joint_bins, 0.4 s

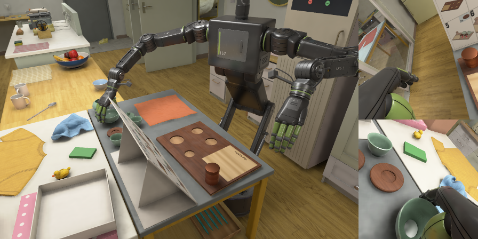R joints 67 62 -86 72 81 -34 6, 569 -436 800, -1 0 -100, 99 11 -1, 96, tips 15 -16 121, 21 108 123, 4 107 125, -13 108 121, -28 105 102. L joints 73 79 -68 105 71 -63 30, 498 404 978, 0 0 -100, -100 -1 0, 96, tips 15 12 123, 21 -104 125, 4 -106 126, -12 -107 122, -28 -104 102. Torso joints 404. Base. Camera 1184 562 1444, -65 -55 -52, -63 78 -3

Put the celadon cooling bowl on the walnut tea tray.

128 128 128 128 128 128 128 235 128 131 129 129 129 128 128 122 128 128 123 128 129 123 131 128 128 128 128 128 128 128 255 128 128 128 128 128 128 128 128 128 128 128 128 128 128 128 128 128 128 128
